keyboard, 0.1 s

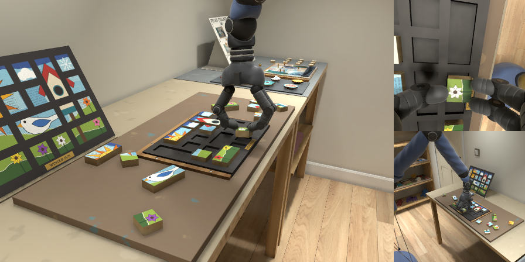R 134 333 842, 9 98 -16, 91 -14 -39, 29, tips 0 -27 159, 15 25 160, -15 25 160. Base. Camera 1190, 1 38 93, 100 -3 0

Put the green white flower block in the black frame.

> f3 w1 x15
